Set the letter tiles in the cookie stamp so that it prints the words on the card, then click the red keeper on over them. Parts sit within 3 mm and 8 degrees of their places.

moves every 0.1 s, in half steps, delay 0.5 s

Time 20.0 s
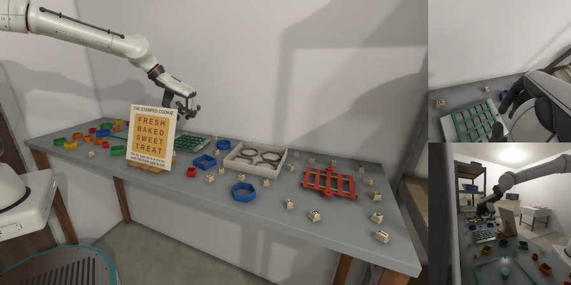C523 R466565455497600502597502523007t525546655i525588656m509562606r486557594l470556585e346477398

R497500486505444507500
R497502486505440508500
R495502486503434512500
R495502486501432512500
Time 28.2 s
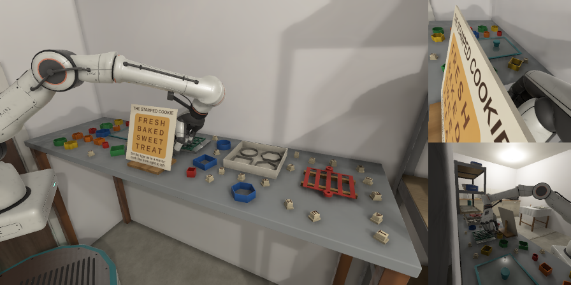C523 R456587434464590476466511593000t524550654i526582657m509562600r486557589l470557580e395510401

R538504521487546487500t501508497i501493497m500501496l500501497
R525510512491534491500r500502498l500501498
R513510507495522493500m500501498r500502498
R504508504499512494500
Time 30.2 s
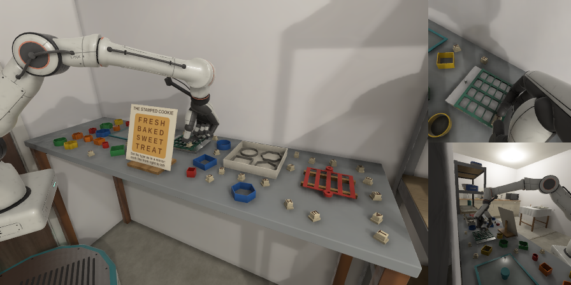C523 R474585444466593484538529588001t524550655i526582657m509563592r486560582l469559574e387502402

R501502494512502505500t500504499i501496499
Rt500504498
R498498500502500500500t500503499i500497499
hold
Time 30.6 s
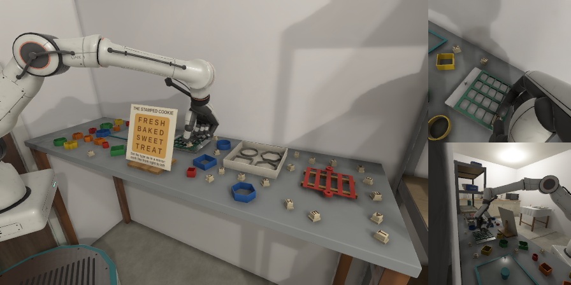C523 R473586445465593486537527589001t525551654i526582656m509563592r486560582l469559574e388502401

hold
Ri500498499
R498498500500498500500t500501500i500499500
R498498500500496500500t500499500i500501500
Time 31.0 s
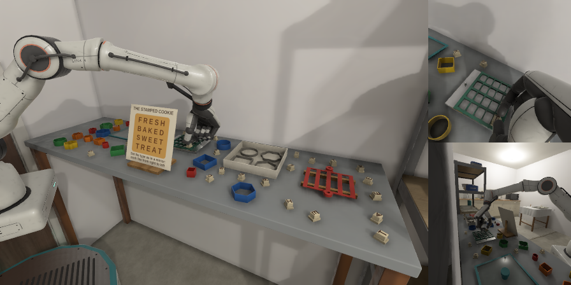C523 R474586444462592493537522590001t524551654i526581657m509563592r486560582l469559574e390503399

R498496500
R496478500500500500500t500498500i500501500
R492458499t500495500i499506500m500498504r500499502l500499502
R469450507498484496500t500496500i499505500m500498506r500501505l499500504
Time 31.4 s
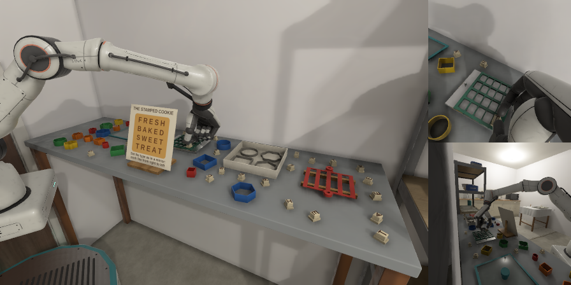C523 R474586444462592493537522590001t524551655i526582657m509563592r486560582l469559574e390504399

R438454519499464490500m500500504r500498508l501498507
R411466528501452488500m500500503r500499505l501499504
R399478529503448488500m500500503r500500503l500500502
R395488529503446490500m500500503r500500503l500500502
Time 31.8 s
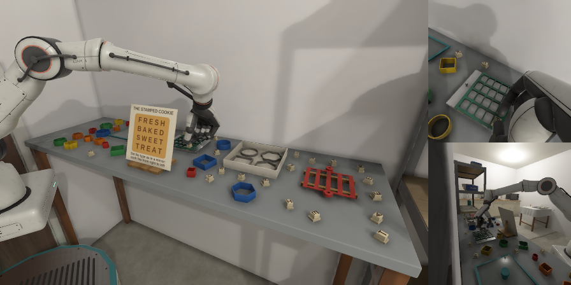C523 R473583444462592492536522591003t524549655i526583657m509563592r486560582l469559574e389503399

R393492529503448490500m500500503
R391496529505448492500m500500503
R391498527507448493500m500500503r500499501l501499501
R393502525509446493500m500500503r500499501l501499501
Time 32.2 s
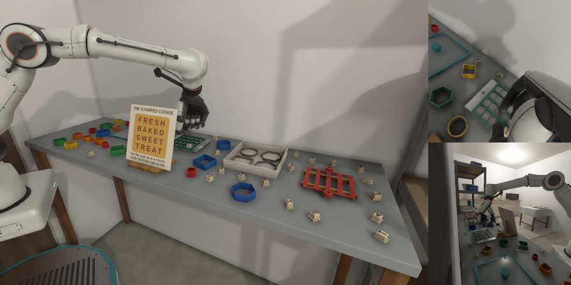C523 R460575448473595484512520597008t524545655i525588657m509562598r486559589l469557581e377492402

R393504525509446493500m500500503r500499501l501499501
R400508523510446495500m500501503r500499501l500500501
R406512520510444497500l500500501
R425516513510450497500
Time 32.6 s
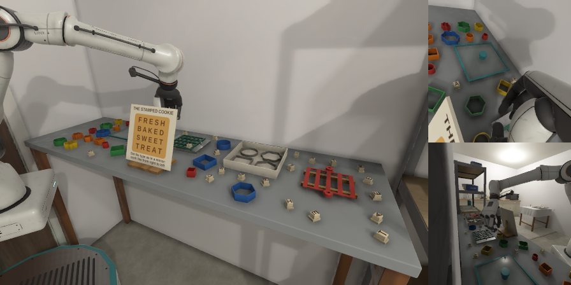C523 R438574454490597479475518595008t524545655i525588657m509561602r486559592l469557583e361483402

R443518511510458499500
R463520507508472501500
R478520504504482502500
R490514501
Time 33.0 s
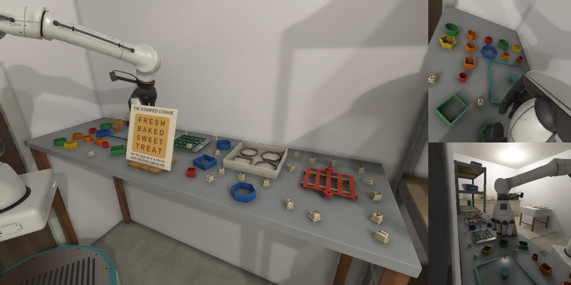C523 R417576460505599485440515579008t524545655i525588657m509562605r486557594l470556584e349479401

hold
hold
hold
R501512494502494500500
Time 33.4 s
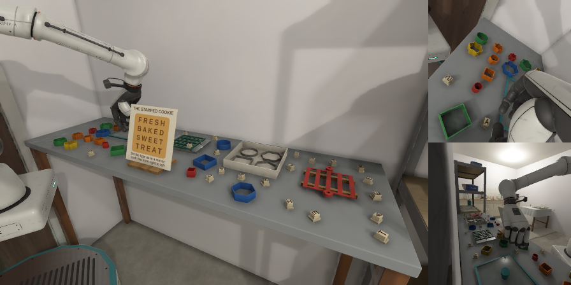C523 R406580463511599493421513560008t524545655i525588657m509562606r486557594l470556585e346478401

R501526490502488500500
R501532490
R501528494t500502500i500498499
R500524498t501502499i501497498m500500499r500500499l501500499
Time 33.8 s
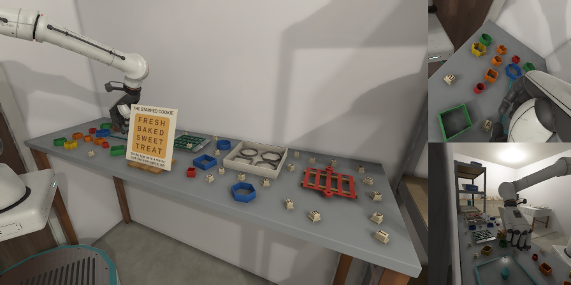C523 R406581463510599493420512558008t524545655i525588657m509562606r486557594l470556585e347478402

R500518498t500502500i500497500m499500500r499500500l501500500
R498508498t500504500i500496500
R498502498i500496501m500500501r500500501
Rt500503500i501495500
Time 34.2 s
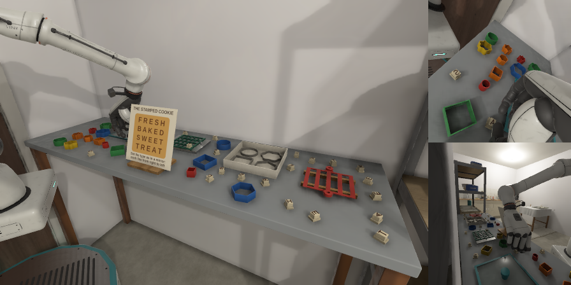C523 R406587462510599494417511554008t524546655i525588657m509562606r486557594l470556585e349479403

Rt500503500i501495500
Rt500499500i500498499
Rt500501499i500497498m500500499r500500499l500500499
Rt501505497i501495497m500500496r500500496l500500497
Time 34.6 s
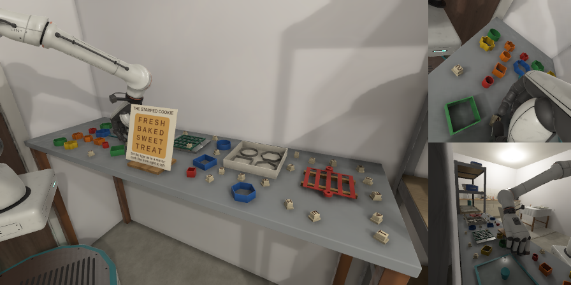C523 R406590462510599494417511554002t524549654i525584657m508562605r485557594l470556584e350479404

Rt501508496i501493496m500499495l501500496
R500486498i501494497m500500495r500500496l501501496
R500464498i501493497m500500495r500500496l501501496
R514444499500510500500m500500496r500500496
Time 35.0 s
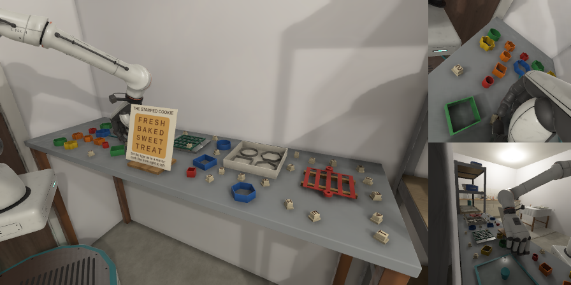C523 R406590462510599494417511554000t524550655i526581657m509562606r486557594l470556585e350479404

R540436500498528502500m500500496r500501496l500501497
R568442498497544506500m500500496r500501496l500501497
R593458496497556508500t501508497m500500496r500501496l500501497
R605474495499560508500m500500496r500501496l500501497
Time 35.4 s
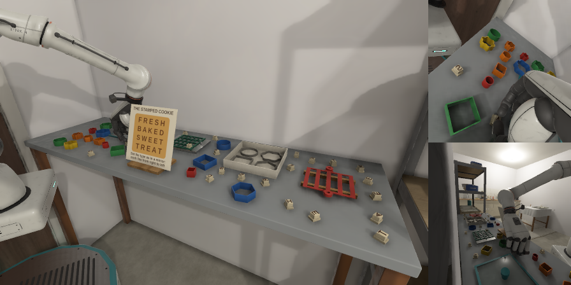C523 R406588462510599494417511554000t524550655i526581657m509561600r486557589l470556580e349479403

R609484495499560506500
R613488494502560504500m500502498r499502498l500501498
R611494494502560504500
R609500493502560504500
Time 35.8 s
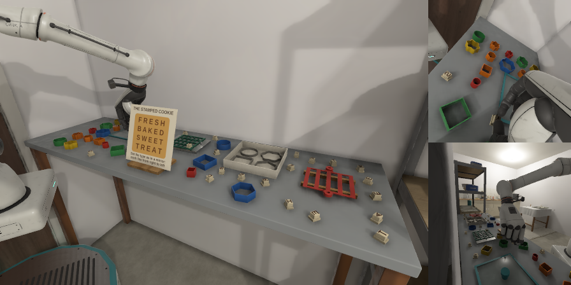C523 R417576462505599491432510572000t524550654i526581657m509562594r486558584l470558576e353480402

R609504493504562502500m500501499r500502499
R603508493506560503500
R597514492506562503500
R585522493506560501500
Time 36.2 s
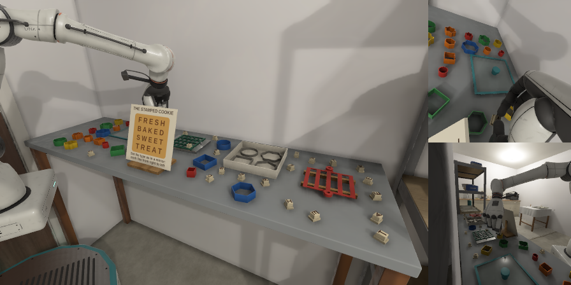C523 R440572461494599491469507595001t524550655i526581657m509563590r486559580l469559573e365485402

R563526495506552499500
R543528496504542498500
R524528496502526496500
R512522497502514496500
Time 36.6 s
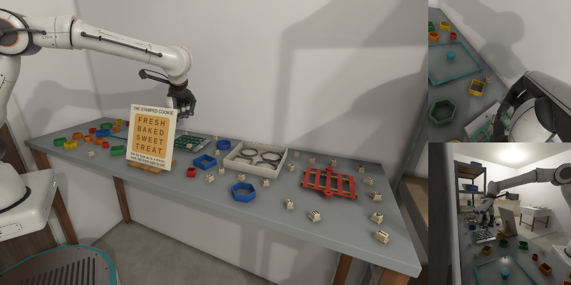C523 R462573460485599497514505599001t524550655i526581657m509564589r486561580l469559572e375491402

R504510498
hold
hold
hold
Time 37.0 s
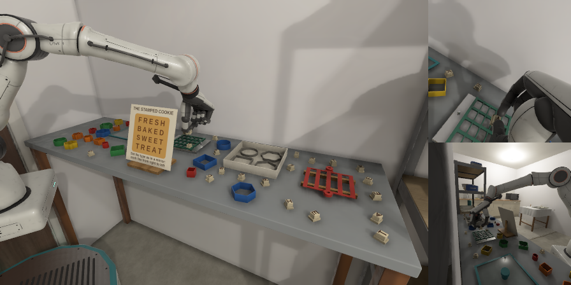C523 R475579459483598505547503588001t524550655i526581657m509564589r486561579l469559572e377492401

R498506498500506500500
R500514498500510500500
R498516498502508500500
R498512500
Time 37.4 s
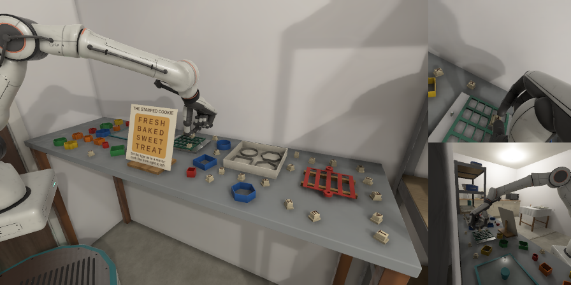C523 R476581459484598507551502586001t524550655i526581657m509564589r486561579l469559572e376492401

R500508498500500500500
R498506498
R498502496
R501498492
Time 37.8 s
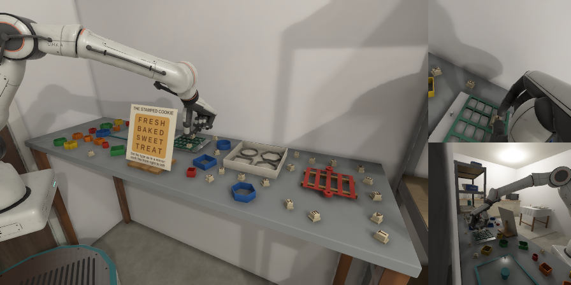C523 R476583459484598508554502584001t524550655i526581657m509564589r486561579l469559572e376492400

R501500494
R498502498496500498500
R498502502488500495500
R495500506485500493500
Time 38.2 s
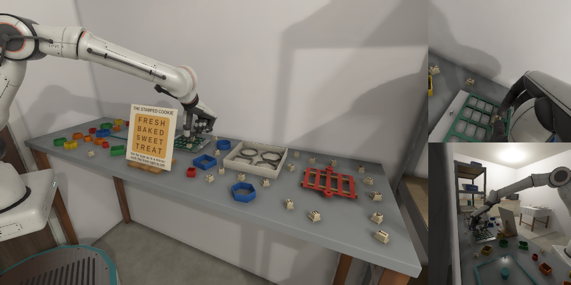C523 R476586459484598508555502584001t524550655i526581657m509564589r486561579l469559572e376492401

R496500504488500495500
hold
hold
Rt501506497i501494497
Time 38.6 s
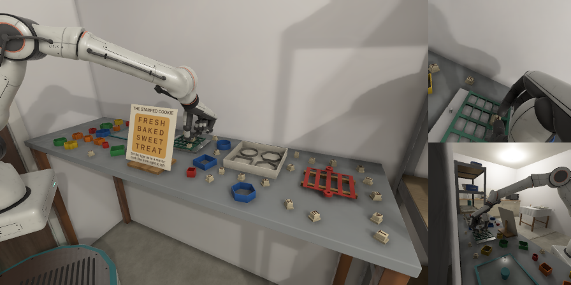C523 R476586458485599506555503584001t524550655i526582657m509564589r486561579l469559572e376492401

R498498500500502498500t500502499i500498499
R498498500500504498500t500499500i500501500
R498494500
R500474498500500500500t500498500i500502500
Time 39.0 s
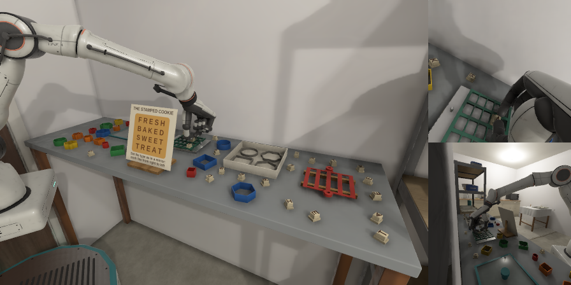C523 R476586459488599499555507583001t524550655i526581657m509564589r486561579l469559572e375491402

R498448498500496500500t500495500i499505500m500499505r500499502l500499502
R496420500t500496500i499505500m500498510r500499505l501497508
R490402501500500500500m500497511r500495507l500499506
R476394502500510500500i500501499m500500508r500498508l500499503
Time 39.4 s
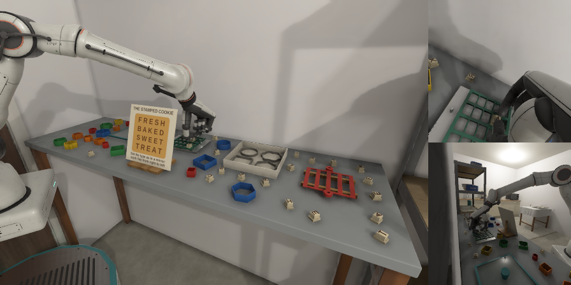C523 R476586459488599500556507582002t524550655i526582657m509564589r486561579l469559572e374490402

R462388501498520500500m500499504l501500502
R444402499498532498500m500500503r500501505l501500502
R428416500498542498500m500500503r500500503l501500502
R416434497498546498500r500500503l500500502
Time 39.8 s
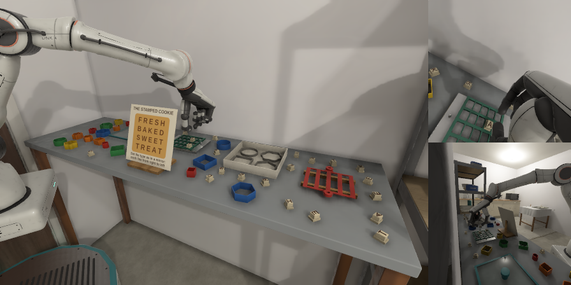C523 R475571459489599500555507583007t524546655i525588657m509561599r486559585l469557578e370488401

R412450494496548498500r500499502l500500502
R412464494496548498500l500500502
R410472492496546498500
R409480490496548498500l501499501
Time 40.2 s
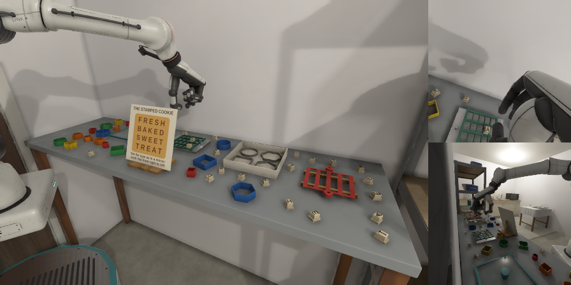C523 R464550459490600502573506568008t524545655i525588656m509561604r486558592l469557581e352479398

R409486490494548499500l501499501
R405492488494550499500
R403496483494552499500l500500501
R399502481494554501500
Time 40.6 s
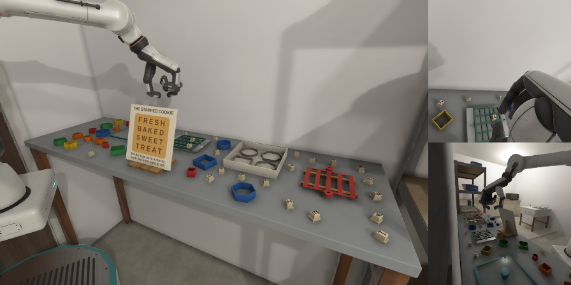C523 R445541458494600504593504537008t524545655i525588656m509561605r486557594l469557583e329474390

R401508481494556501500
R399518479494558501500
R400524475494558503500
R402534471494554503500
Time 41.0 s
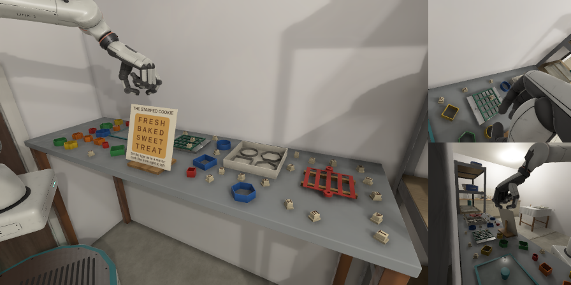C523 R425539455498600504600502499008t524545655i525588656m509561605r486557594l470556584e315475380

R406546470493552505500
R412560468493548505500
R419574467495542506500
R433590464495528506500
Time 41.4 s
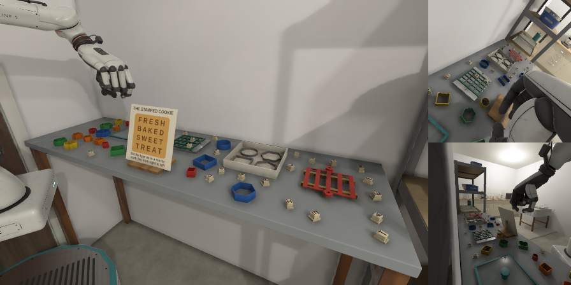C523 R403542450501600504590501456008t524545655i525588656m509561605r486557594l470556585e314476372

R451600466496516504500
R468596473498508504500
R479582482500504504500
R489564491
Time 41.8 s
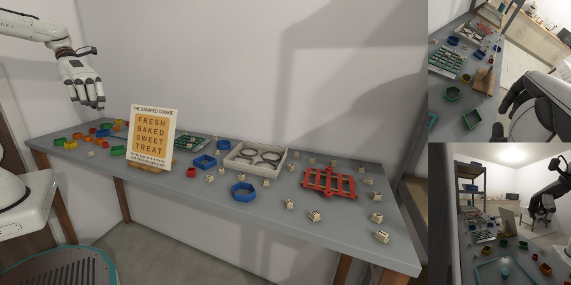C523 R384554444502600502569500427008t524545655i525588656m509561605r486557594l470556585e317477369

R492546495
R496522496500500502500
R498506498
hold
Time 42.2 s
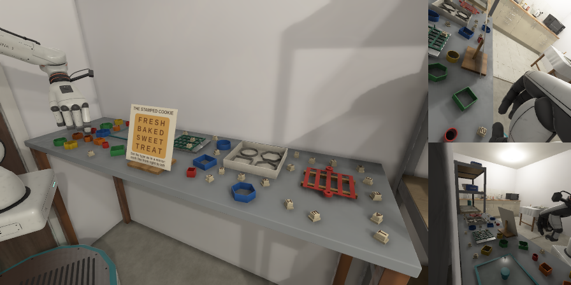C523 R376574438501600500563499422008t524545655i525588656m509561605r486557594l470556585e318476369

hold
hold
hold
R502500498
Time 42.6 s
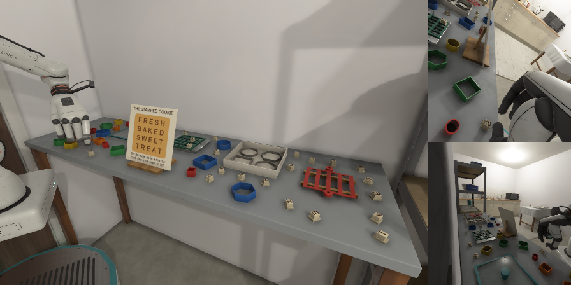C523 R375581438500600500562500422008t524545655i525588656m509561605r486557594l470556585e319476371

R504500498
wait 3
R502516500500502500500
R504530502500504500500
R504534502
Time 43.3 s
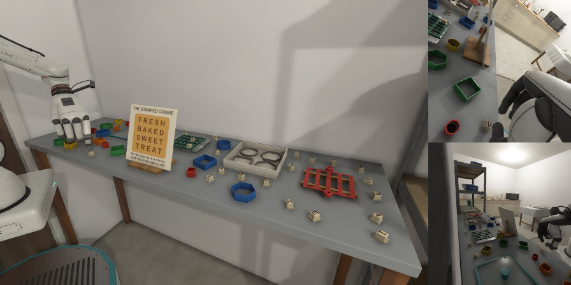C523 R376581438500600500562500422008t524545655i525588656m509561605r486557594l470556585e318476372

R502528500t500502500i500498500
R500522498t500502499i500498499r500500499l500500499
R500516498t500502500i500498500r499500500l500499500
R500510498t500504500i500495500
hold
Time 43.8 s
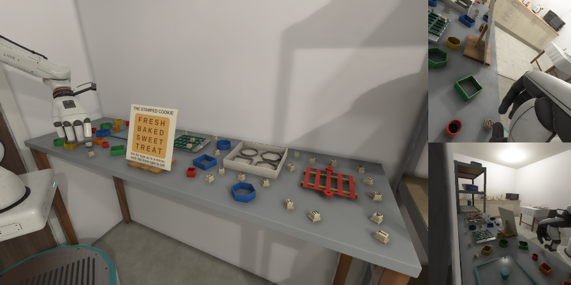C523 R376585438500600500561500421008t524545655i525588656m509561605r486557594l470556585e320475376

Rt500504500i500495500r500501500l501500500
R500500500t500503500i501495500
Rt500503500i501495500
Rt500500499i500499499
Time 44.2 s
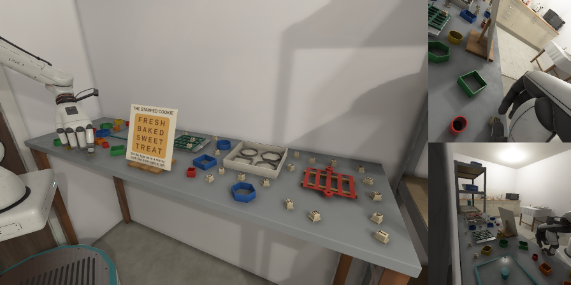C523 R376590438500600500561500421005t524548654i525586656m509561605r486557594l469555584e321475378

R500496498t501503497i501497497m500501498r500500498l500501498
R500476498t501506496i501494496m500499495r500500496l501500496
R502450500t501507497m500500495r500500496l501501496
R506424505i501493497m500500495r500500496l501501496
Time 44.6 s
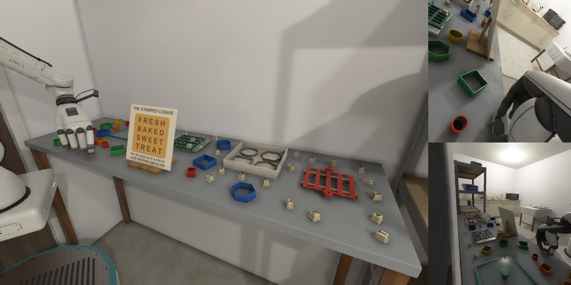C523 R376590438500600500561500421000t524551655i526581657m509561605r486557594l470555585e321475378

R509406509500498500500m500500495r500500496l501501496
R521392516498496500500m500500496r500501496
R534390523498492498500t501508497m500500496r500501496l500501497
R550398528498490498500m500500496r500501496l500501497
